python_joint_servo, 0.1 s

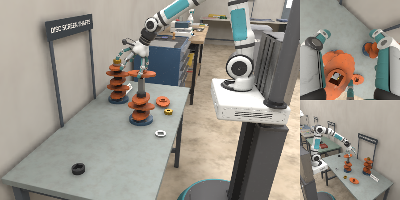R joints 13 6 118 7 28 96, 598 -114 322, 47 -6 -88, -38 -91 -14, 152, tips 0 -83 147, 79 -26 146, 49 67 147, -50 71 146, -82 -29 145. Torso joints 687. Base. Camera 332 1154 703, 11 -91 -41, -99 -13 2
arm.servo_j([0.234, 0.105, 2.068, 0.117, 0.481, 1.676])
arm.gripper.move(0.152)
arm.move_thumb(0.000, -0.083, 0.147)
arm.move_index(0.079, -0.026, 0.146)
arm.move_middle(0.049, 0.067, 0.147)
arm.move_ring(-0.050, 0.071, 0.146)
arm.move_little(-0.082, -0.029, 0.145)
torso.move(0.687)
base.move(0.000, 0.000, 0.000)

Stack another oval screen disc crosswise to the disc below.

arm.servo_j([0.234, 0.133, 2.085, 0.127, 0.440, 1.665])
arm.gripper.move(0.137)
arm.move_index(0.079, -0.025, 0.146)
arm.move_ring(-0.055, 0.028, 0.147)
arm.move_little(-0.062, 0.008, 0.146)
